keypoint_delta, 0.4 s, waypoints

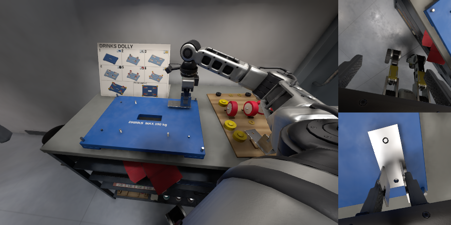R 79 314 449, 1 100 0, 10 0 99, 36. L -327 150 80, 0 100 0, 83 0 56, 110. Base. Head -34 42. Camera 1258, 0 67 74, 100 0 0

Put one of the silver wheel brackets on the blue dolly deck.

R500508500501501511499501491 L500500500 B500500500
